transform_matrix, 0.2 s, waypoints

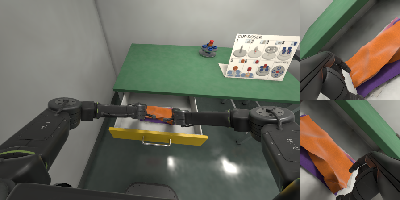R 532 -108 787, 0 -1 -100, 100 0 0, 35, tips 12 6 104, 13 72 106, 5 37 63, -8 33 55, -18 32 50. L 546 79 789, 0 0 -100, -100 0 0, 35, tips 12 -6 105, 12 -72 105, 5 -36 63, -8 -34 55, -18 -33 50. Base. Head 5 50. Camera 131 7 1444, 64 6 -77, 9 -100 0
right matrix: -0.005 1.000 0.002 0.532 1.000 0.005 -0.006 -0.108 -0.006 0.002 -1.000 0.787; gripper: 0.035; thumb: 0.012 0.006 0.104; index: 0.013 0.072 0.106; middle: 0.005 0.037 0.063; ring: -0.008 0.033 0.055; little: -0.018 0.032 0.050
left matrix: -0.003 -1.000 0.003 0.546 -1.000 0.003 0.001 0.079 -0.001 -0.003 -1.000 0.789; gripper: 0.035; thumb: 0.012 -0.006 0.105; index: 0.012 -0.072 0.105; middle: 0.005 -0.036 0.063; ring: -0.008 -0.034 0.055; little: -0.018 -0.033 0.050
base: 0.000 0.000 0.000
head: 0.088 0.873

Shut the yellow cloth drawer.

right matrix: -0.005 1.000 -0.001 0.537 1.000 0.005 -0.006 -0.111 -0.006 -0.001 -1.000 0.807; thumb: 0.013 0.007 0.104; index: 0.013 0.072 0.105; ring: -0.008 0.034 0.055
left matrix: -0.003 -1.000 -0.001 0.549 -1.000 0.003 0.001 0.082 -0.001 0.001 -1.000 0.807; index: 0.013 -0.072 0.106
